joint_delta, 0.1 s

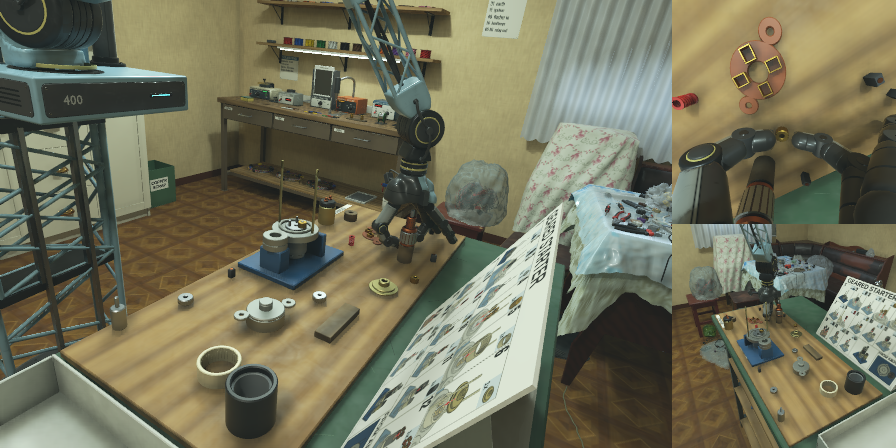R joints -20 60 9 88 -14 32 -11, 728 326 24, 2 1 -100, 68 73 2, 19, tips 0 -22 158, 30 125 157, 0 20 160, -30 124 157. Torso joints 629. Base. Camera 913 -564 426, -35 86 -38, 91 41 10

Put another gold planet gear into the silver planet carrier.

R499502499499500498501499t500500500i500500500m500500500r500500500 B500500500
